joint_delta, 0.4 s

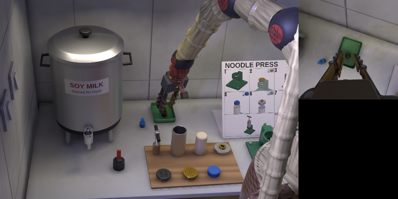R joints -7 56 25 67 2 12 -2, 787 100 63, 32 5 -95, 13 -99 -1, 36. Torso joints 411. Camera -655 765 1199, 76 -31 -57, -35 -93 4

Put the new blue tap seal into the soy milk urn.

R465452504534493510508500
